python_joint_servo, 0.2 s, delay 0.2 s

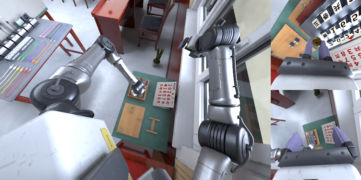R joints 79 -12 -59 57 56 -76 28, 633 205 517, 35 45 -82, 57 -80 -19, 94. L joints 62 51 -115 111 51 -56 -21, 348 260 109, 0 0 -100, 99 -12 0, 22. Torso joints 512. Base. Head 57 68. Camera 191 48 876, 20 31 -93, 84 -54 0
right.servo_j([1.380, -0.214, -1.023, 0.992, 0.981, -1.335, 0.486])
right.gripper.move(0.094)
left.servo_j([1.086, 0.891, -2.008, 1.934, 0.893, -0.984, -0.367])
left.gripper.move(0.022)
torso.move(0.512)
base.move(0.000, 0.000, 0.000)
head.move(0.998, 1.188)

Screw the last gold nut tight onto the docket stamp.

right.servo_j([1.381, -0.214, -1.023, 0.991, 0.982, -1.335, 0.485])
left.servo_j([1.092, 0.884, -2.022, 1.926, 0.893, -0.974, -0.362])
left.gripper.move(0.010)
